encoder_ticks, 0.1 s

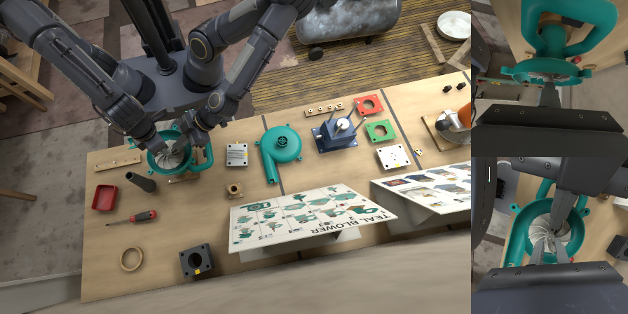R joints -48 32 -18 105 -8 55 99, 370 -7 203, 0 1 -100, 89 46 1, 22. L joints 44 37 55 128 12 19 -90, 364 39 191, 14 -81 -57, 98 18 0, 0. Torso joints 526. Base. Camera 714 242 888, -36 -3 -93, 19 98 -10
1502,2409,1838,3244,1958,2677,3178,22,2552,2464,2677,3501,2183,2265,1025,0,526,0,0,2048

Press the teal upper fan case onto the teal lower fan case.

1509,2347,1822,3273,1941,2703,3154,22,2578,2379,2692,3482,2179,2354,1062,40,526,0,0,2048
